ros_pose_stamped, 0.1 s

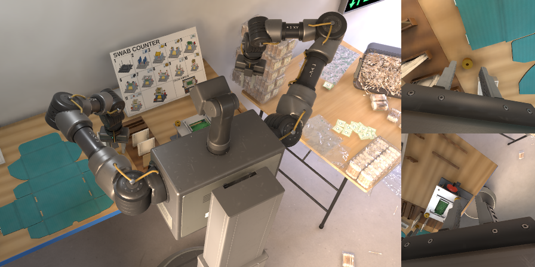R 410 -370 311, 0 0 -100, -70 -71 0, 29. L 533 153 50, 0 0 -100, 53 85 0, 46. Base. Camera -602 486 1557, 54 -35 -77, -49 -87 5
right_pose: {position: {x: 0.4099, y: -0.3702, z: 0.3114}, orientation: {x: 0.925, y: -0.381, z: 0.002, w: 0.002}}
right_gripper: {position: 0.0288}
left_pose: {position: {x: 0.5330, y: 0.1532, z: 0.0500}, orientation: {x: -0.275, y: -0.962, z: -0.001, w: 0.001}}
left_gripper: {position: 0.0463}
base: {forward: 0.0000, left: 0.0000, turn_left: 0.000}

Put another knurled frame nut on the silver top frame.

right_pose: {position: {x: 0.4099, y: -0.3701, z: 0.3115}, orientation: {x: 0.925, y: -0.381, z: 0.002, w: 0.002}}
left_pose: {position: {x: 0.5351, y: 0.1521, z: 0.0398}, orientation: {x: -0.275, y: -0.961, z: -0.001, w: 0.000}}
base: {forward: 0.0001, left: 0.0000, turn_left: 0.000}
